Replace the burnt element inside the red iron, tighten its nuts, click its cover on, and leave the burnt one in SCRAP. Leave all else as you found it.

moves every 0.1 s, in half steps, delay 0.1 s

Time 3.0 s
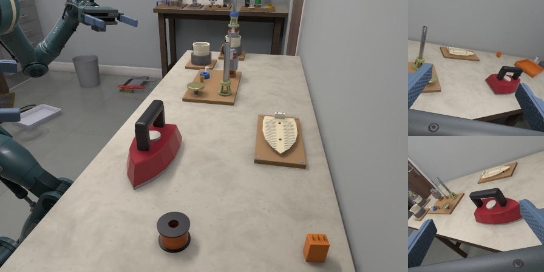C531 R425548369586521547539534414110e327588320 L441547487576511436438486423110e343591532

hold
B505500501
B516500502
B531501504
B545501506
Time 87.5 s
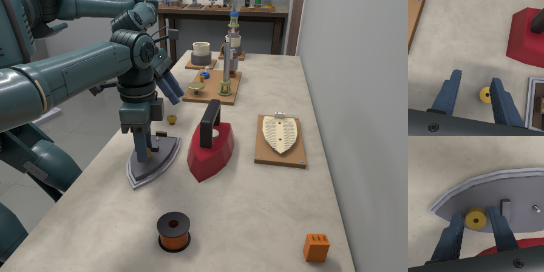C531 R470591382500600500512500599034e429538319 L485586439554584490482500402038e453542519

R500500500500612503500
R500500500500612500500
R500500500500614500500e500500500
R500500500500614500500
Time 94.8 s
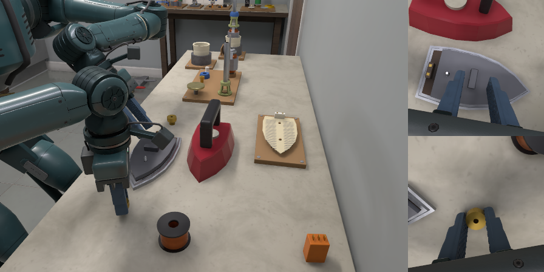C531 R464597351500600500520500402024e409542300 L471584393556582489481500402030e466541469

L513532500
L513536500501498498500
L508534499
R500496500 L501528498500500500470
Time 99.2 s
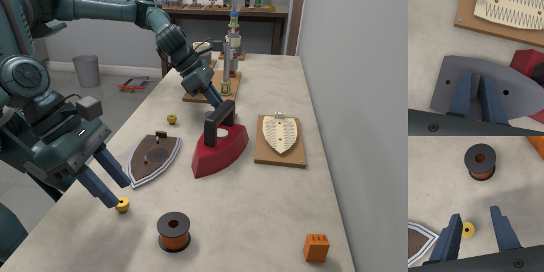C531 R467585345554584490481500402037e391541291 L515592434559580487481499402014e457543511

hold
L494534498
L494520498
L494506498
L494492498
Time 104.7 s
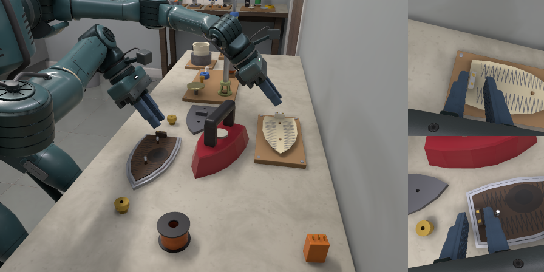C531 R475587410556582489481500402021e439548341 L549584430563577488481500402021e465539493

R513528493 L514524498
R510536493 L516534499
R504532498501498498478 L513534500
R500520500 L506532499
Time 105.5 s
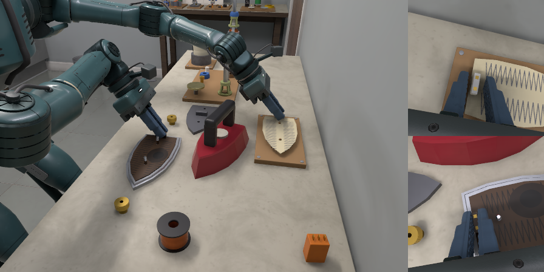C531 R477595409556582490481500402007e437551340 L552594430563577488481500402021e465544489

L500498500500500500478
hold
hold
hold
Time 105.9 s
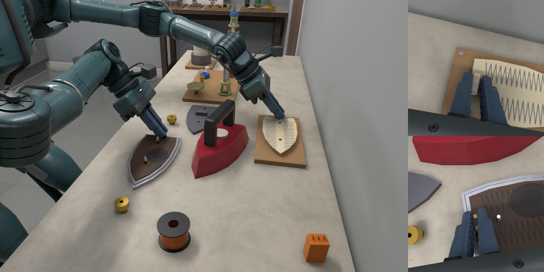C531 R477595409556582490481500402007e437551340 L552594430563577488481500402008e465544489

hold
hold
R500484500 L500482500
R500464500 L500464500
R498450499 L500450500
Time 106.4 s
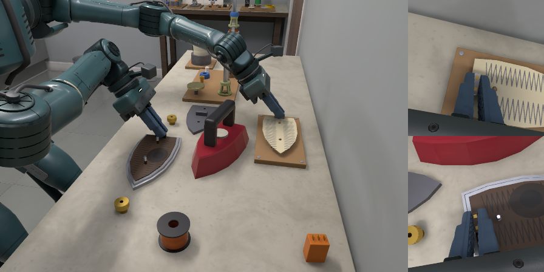C531 R477594409556582490481500402007e437551340 L552593430563577488481500402007e465543489

R500444493 L497446500
R506436472 L491428498
R513430447 L481412495
R516438424 L464406490
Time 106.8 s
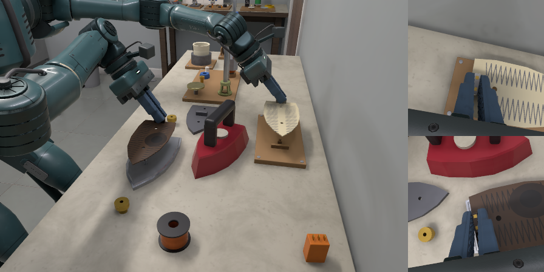C531 R477582406556582490481500402007e438545337 L552580430563577488481500402007e465538491

R519452406 L450412487500498500500
R521468397 L431426482
R522478396 L415442476e494468521
R522486396e441488422 L405464475e493476520
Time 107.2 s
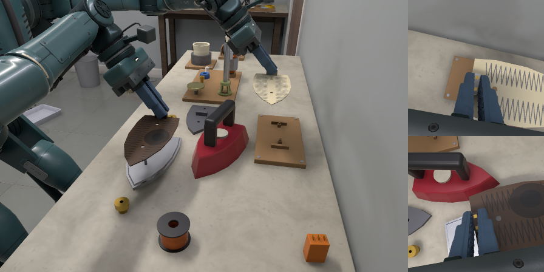C531 R481571388556582490482500402007e431539322 L541562427563577488482500402007e465530495

R521492393 L399482473e495486516
R521496393 L398498472e497496510
R521502393 L397514469e499502504
R523504391 L399526471
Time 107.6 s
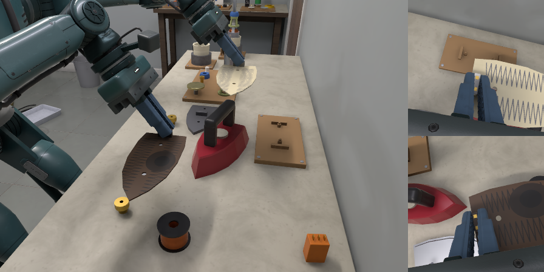C531 R486569365556582490482500402007e418538306 L520556421563577488482500402007e464526498

R520506392498500499500 L401534472499500502500
R520510392 L402546473
R520512395 L407554474
R520516395 L414560474
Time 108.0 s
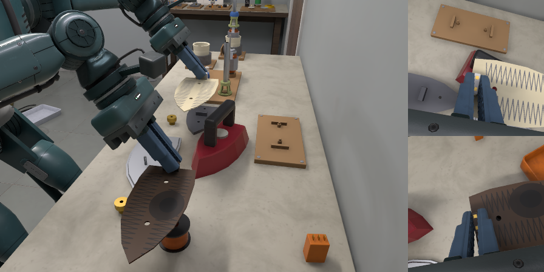C531 R490570342556582490482500402007e405538297 L499563415563577488482500402007e464529496

R520518395 L418564475
R520520395 L426570478
R521524397 L436570481e504532468
R521528400 L453560486e501532473
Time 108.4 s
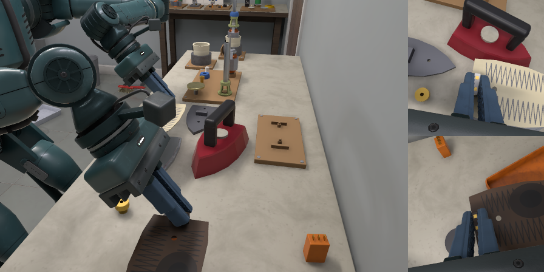C531 R495574319556583490482501402007e396539293 L481576410563577488482500402007e466536489

R518530408 L466546492e499528482
R512526426498502499500 L482526497e499516492
R509520446 L494508498e501502498
R505512471
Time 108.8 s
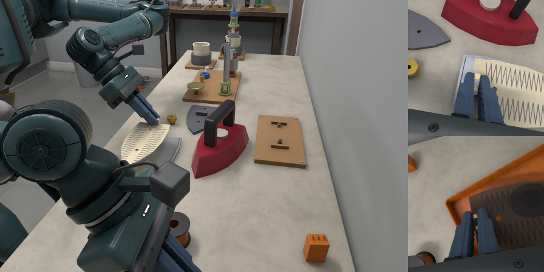C531 R499580300556582490482501402007e394540292 L474586408563577488482500402007e466542484

hold
hold
hold
R502520501 L514504505498500499500
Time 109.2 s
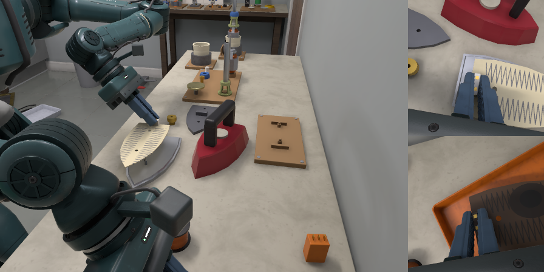C531 R499582296556582490481500402007e394540292 L473587408563577489482500402007e466541484

R503540502 L523510510
R503552502e500512503 L518518509
R502552501e500510503 L509520504
R502546501 L504520501
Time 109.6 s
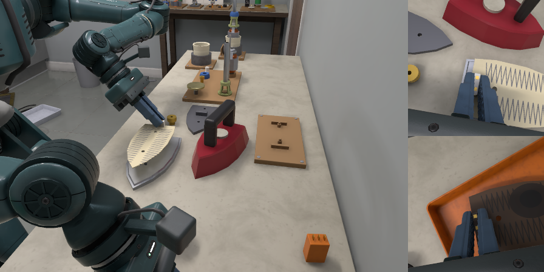C531 R500589297556582490481500402007e394542293 L477589409563577488482500402007e465542487

R500536503 L502518501
R500520500 L500510500
hold
hold
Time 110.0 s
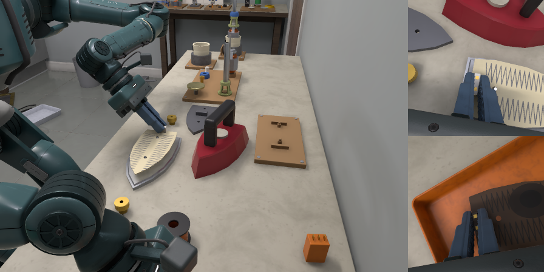C531 R500596297556582489481500402007e395544293 L477592410563576488482500402007e465544487

R500502500500498500511 L500508500
L500514500
L500518500
L500516500500500500511
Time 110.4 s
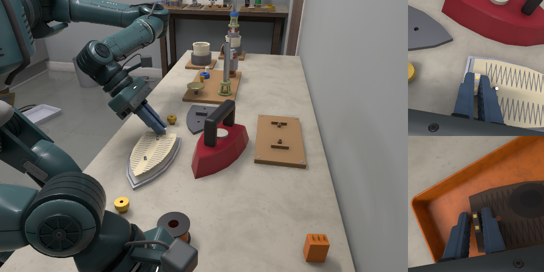C531 R500597297556582490482500402018e395545293 L477594410563577488482500402007e465545487

L500510500
hold
hold
R500498500
R500484500
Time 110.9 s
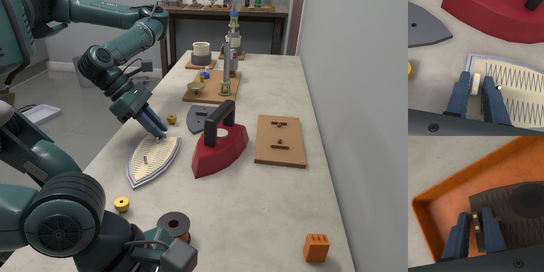C531 R500597297556582490482500402018e395545293 L477596410563577488482500402018e464546487

R499466502500498500524
R496454505496492505500
R494450508493486512500 L500498500
R487446520489480517500 L500484500
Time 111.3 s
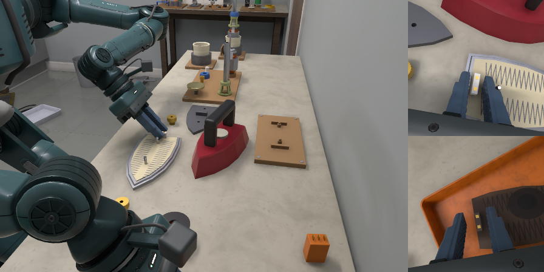C531 R500591297555583490484499401032e395543293 L477596410563577488482500402018e464546487

R480442533490476520500 L502468501500500500512
R469450547489474521500 L507462513
R465462556490472520500 L519464527500500503500
R461478564491472521500 L535474550501502506500
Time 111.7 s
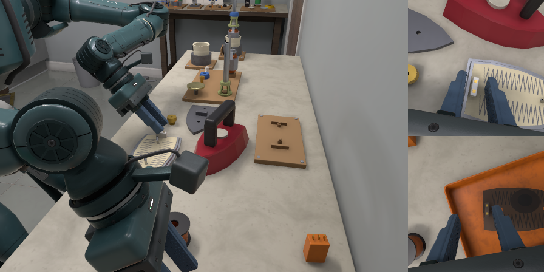C531 R495579304545589492502490401042e397538293 L478591411563577488482500402030e465543489

R459488567491472521500 L549486568501502506500
R458496568493470520500 L553500579501502506500
R456504567495470519500 L555506580501502506500e466484587
R456510567495470519500e515492507 L554508577502500507500
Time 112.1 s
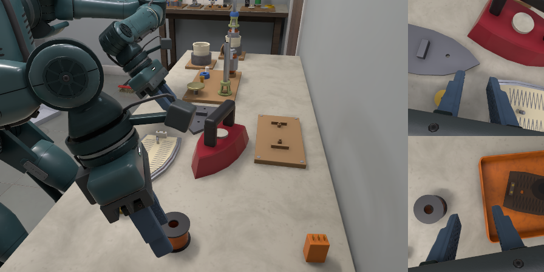C531 R486576318533594494525485404042e399535294 L487587424560579488481499402030e461539505

R458514568495470519500 L553508573502500507500
R459518567497472520500 L542506560
R459524564497472520500 L530502543500500503500
R459528564498470519500 L516500522
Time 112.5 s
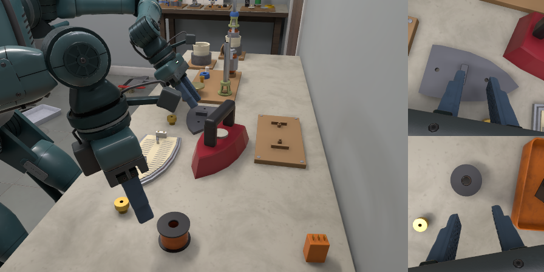C531 R477578332520598496547487413042e402535295 L498589439556582488480499402030e454537519

R460532562501470518500
R463534558502470517500
R468534551501472516500
R474532541502478514500
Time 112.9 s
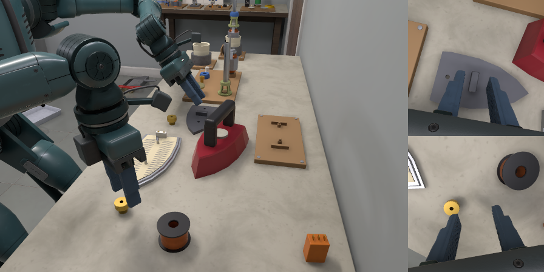C531 R469585345507600499567494426042e406537298 L500589442556582488480499402030e452537521

R480524530503478510500
R491512516501452506500
R498504506499420502500
R500502500498404499500
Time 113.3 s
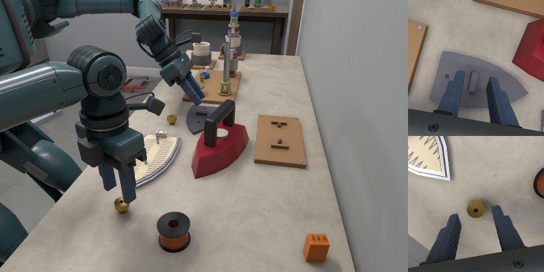C531 R464590352500600500583500444042e409539300 L500589442556582488480499402030e452537521

R498500499501400498500
R501500498501400498500e498492499
R503500500500402500500
R500500500498402499500
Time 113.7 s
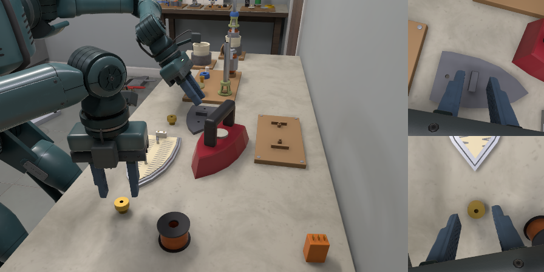C531 R464590352500600500599500513042e409539300 L500589442556582488480499402030e452536521

R500500500498400499500
R500498500500400500500
R500498500500400500500
R500500500500400500500
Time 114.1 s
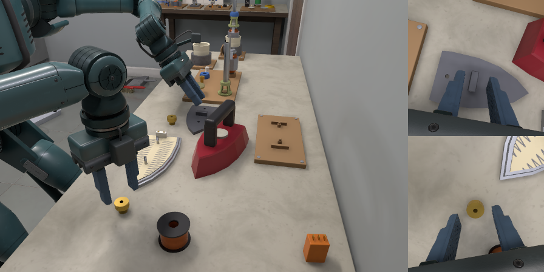C531 R464590352500600499565501576042e410538300 L500589442556582488480499402030e452536521

R500500500500402500500
R500500500501402498500
R500500500501408498500
R500500500498440499500
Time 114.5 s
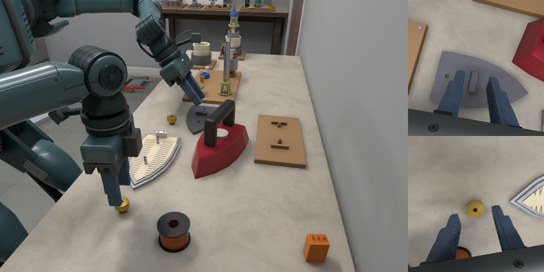C531 R464590352500600500497500600042e409537300 L500589442556582488480499402030e452536521

hold
hold
hold
R498516499502500501500 L506518499
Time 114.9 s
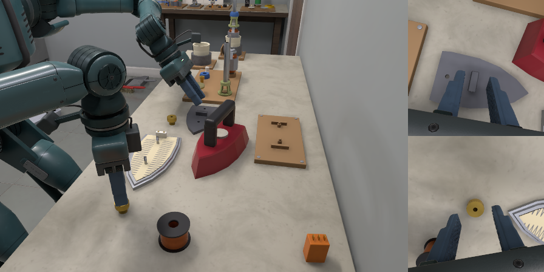C531 R464590352501600499471501596042e409537300 L500589442556582488480499402030e452536521

R498530499e498504499 L512534497503502500500
R500536497502502501500 L510542497
R501530498500502500500 L506536499500500500500
R500518500 L500522500
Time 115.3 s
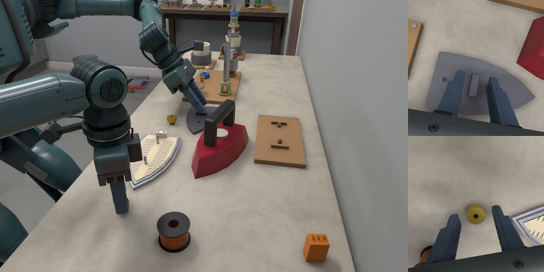C531 R464595351500600500471500596042e409538300 L502595442556582489479501402030e453539520

hold
hold
R500500500500500500460 L500500500500500500470
R500500500500500500460
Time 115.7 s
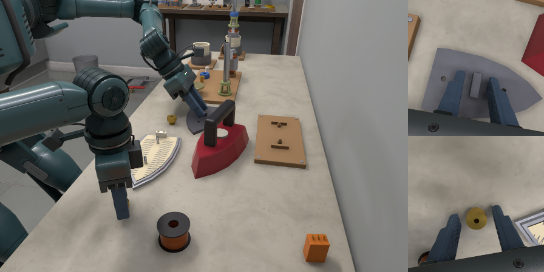C531 R464597351500600500471500596042e409539300 L502598442556582489480500402030e453541520

R500500500500500500461
hold
hold
hold
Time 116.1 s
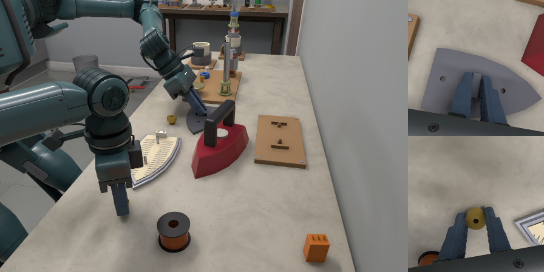C531 R464597351500600500471500596024e409539300 L502598442556582489480500402012e453541520

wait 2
L498480499
L493460492
L484442468e517474478
L465442443e529472459
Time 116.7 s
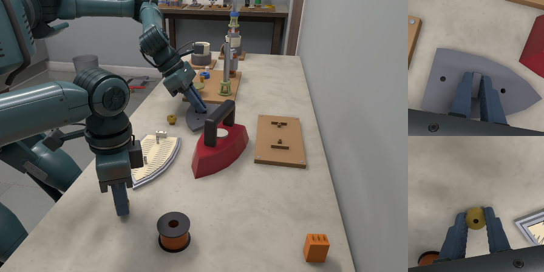C531 R464597351500600500471500596023e409539300 L501594441555583489480500402011e453539520

L454452425
L447470414
L444484409
L444490409498498499500
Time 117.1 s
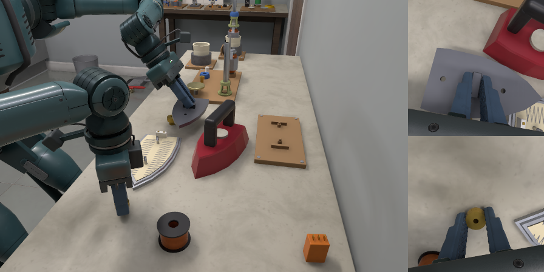C531 R464597351500600500471500596023e409539300 L492585427555583489480500402011e460536507

L444494409
L444498409e519502396
L445502410e511504397
L450502417e503506401
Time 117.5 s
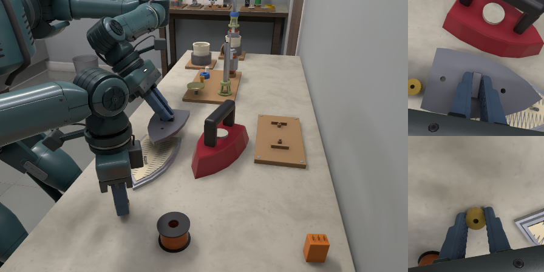C531 R464597351500600500471500596023e409539300 L480584407556582490481500402011e466537486

L458502433e498508423
L468500453e497500445
L484498475e498500473
L493496492e499500492
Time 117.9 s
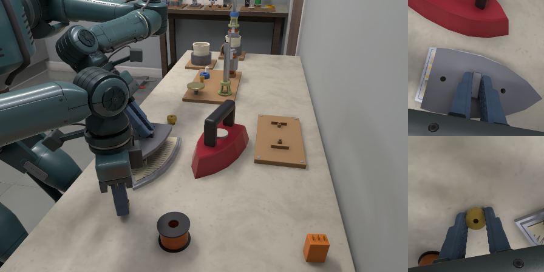C531 R464597351500600500471500596023e409539300 L471585392556582489481500402011e466539468

hold
hold
L511504506
L520510510498498499500
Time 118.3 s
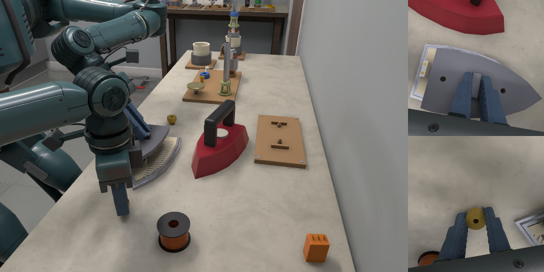C531 R464597351500600500471500596023e409539300 L470585391556582489481500402011e466539467

L518514509
L508516503
L502516501
L500514500
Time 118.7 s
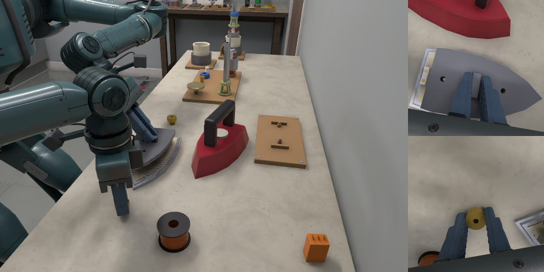C531 R464597351500600500471500596023e409539300 L474589392556582489482500402011e466540470

L498508499
hold
hold
hold
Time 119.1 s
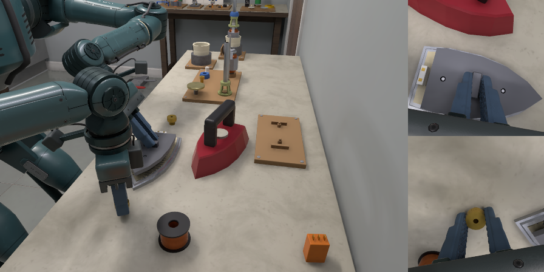C531 R464597351500600500471500596023e409539300 L474591392556582489482500402011e466542470

L499502502
L500508500
L500512500
L500512500501500498514
hold
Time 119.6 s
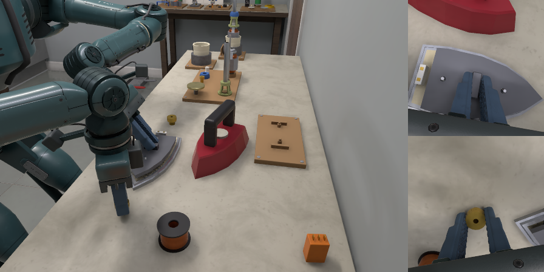C531 R464597351500600500471500596023e409539300 L474593392556582489482500402011e465543470

L499504502500500500500
hold
hold
hold
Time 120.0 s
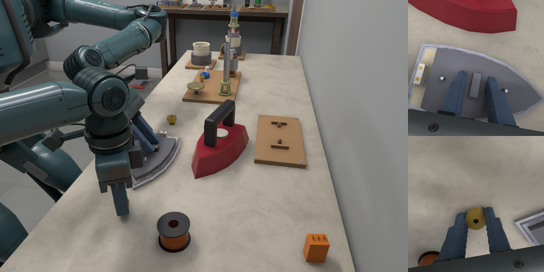C531 R464597351500600500471500596023e409539300 L474594392557582489482500402025e465543470

hold
L500500500
L500496500
L500484500
L498472499500502500514
L500474500500510503500
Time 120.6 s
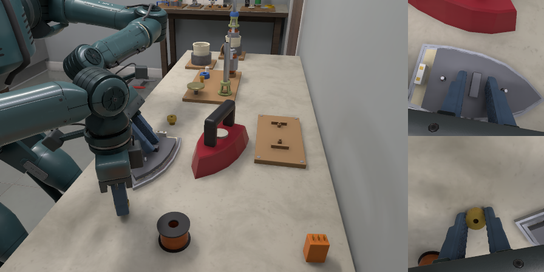C531 R464597351500600500471500596023e409539300 L474593392556582489482500402025e465543470

L499484502502518507500
L499490504501526508500
L499490504500532510500
L501492508500536510500
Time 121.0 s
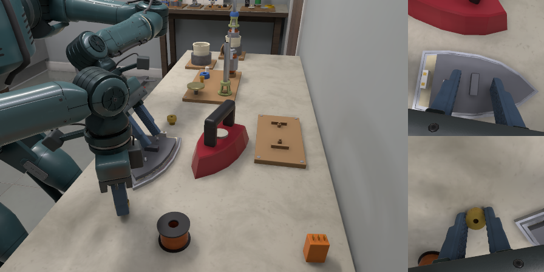C531 R464597351500600500471500596023e409539300 L474589393551584483470500405039e466540474

L501494511500538507500
L500496513498538506500
L500496513497536508500
L501498511495536506500
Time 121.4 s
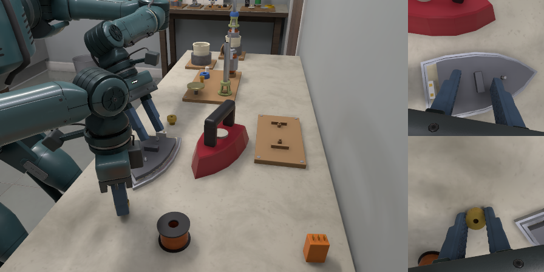C531 R464597351500600500471500596023e409539300 L474587395540587470445496417039e466539485

R500498500 L500498513495536504500
R500482503500498500500 L502498514493536502500e489496547
R501464508500494500500 L502498514492538501500e487498550
R505452529500490500500 L502498514490536500500e485504546
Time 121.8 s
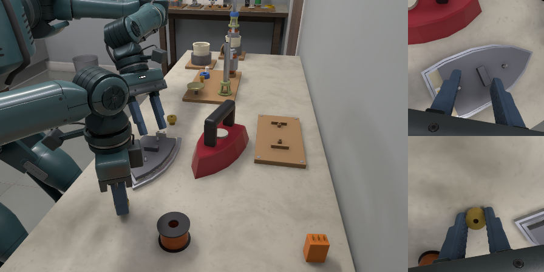C531 R464596351500600500471500596023e409539300 L474587398527586457425491434039e464538496

R510452553500486500500 L500498513488536499500e484502543
R516464575500484500500 L500500513490536497500e484506541
R519476587500482500500 L502498514488536496500e482510539
R521488591500482500500 L502498514485534496500e482508537
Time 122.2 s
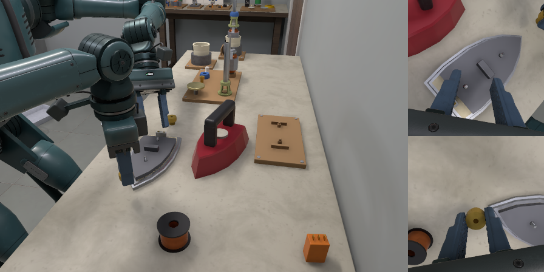C531 R466587362500600500462500592023e417536305 L474586400515582444410487458039e461539506

R517496586500482500500 L502498514485534496500e483512532
R515500569500486500500 L500498513485534493500
R510502550501490498500 L500498513483534492500
R505502526 L502496514482532491500
